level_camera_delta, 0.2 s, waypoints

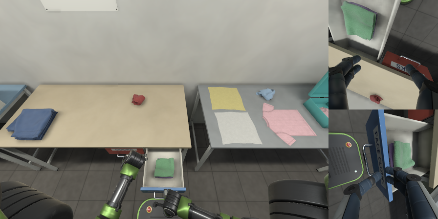R 15 955 98, -9 86 50, 4 -50 87, 7, tips 0 -13 146, 12 12 147, -12 12 147. L -174 882 284, 16 91 38, -95 24 -19, 100, tips 0 59 146, 12 -58 147, -12 -58 147. Base. Head 0 52. Camera 1746, 0 78 62, 100 0 0

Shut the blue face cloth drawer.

R497504488500502498501t500500500i500500500m500500500 L487497505502517510501t500500500i500500500m500500500 B500500500 E501500
